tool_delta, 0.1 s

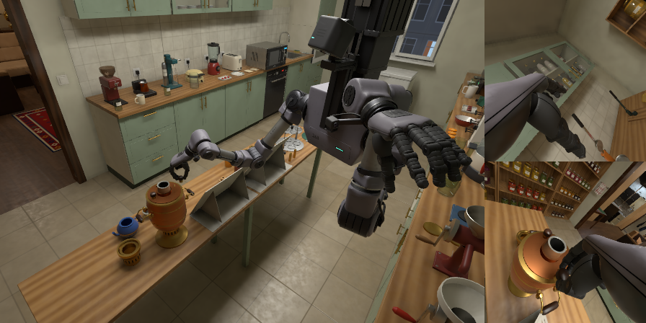R -264 753 982, 0 100 0, -100 0 -2, 18, tips 15 29 124, 22 63 125, 5 61 126, -12 43 56, -28 40 51. L 272 249 327, 17 69 -70, 11 70 71, 96, tips 15 12 123, 26 -105 124, 5 -106 125, -16 -106 122, -40 -102 103. Base. Camera 1117, 2 55 83, 100 -4 0

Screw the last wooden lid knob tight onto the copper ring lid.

R497525502499500513485t501513496i499493498m500493497r500500500l500499501 L500500500 B500500500
